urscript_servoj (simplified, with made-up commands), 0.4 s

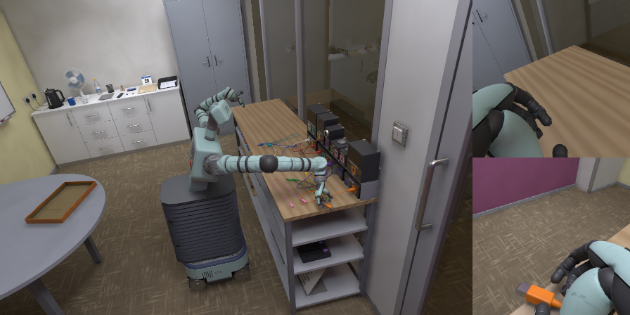R joints 114 68 -114 66 -133 112 -30, 634 -510 17, 41 -44 -80, -87 -46 -19, 15, tips 14 20 91, 14 59 91, 5 36 62. L joints 141 129 -85 131 -155 131 -113, 423 481 242, 52 -5 -85, -10 -100 0, 15, tips 14 -20 91, 14 -59 92, 6 -36 62. Torso joints 95. Base. Camera 114 -1619 1013, 8 87 -49, 98 -16 -13
right: servoj([1.9971, 1.1854, -1.9955, 1.1575, -2.3240, 1.9542, -0.5176])
right: rq_move(207)
right: set_thumb([0.014, 0.020, 0.091])
right: set_index([0.014, 0.059, 0.091])
right: set_middle([0.005, 0.036, 0.062])
left: servoj([2.4615, 2.2529, -1.4760, 2.2838, -2.7139, 2.2929, -1.9799])
left: rq_move(208)
left: set_thumb([0.014, -0.020, 0.091])
left: set_index([0.014, -0.059, 0.092])
left: set_middle([0.006, -0.036, 0.062])
set_torso([0.095])
set_base([0.000, 0.000, 0.0000])

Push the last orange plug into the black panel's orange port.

right: servoj([1.9496, 1.1717, -1.9757, 1.1284, -2.3133, 1.9089, -0.4934])
right: rq_move(208)
right: set_index([0.013, 0.058, 0.091])
right: set_middle([0.005, 0.036, 0.063])
left: servoj([2.4609, 2.2519, -1.4761, 2.2839, -2.7146, 2.2935, -1.9792])
set_base([0.000, 0.000, 0.0003])
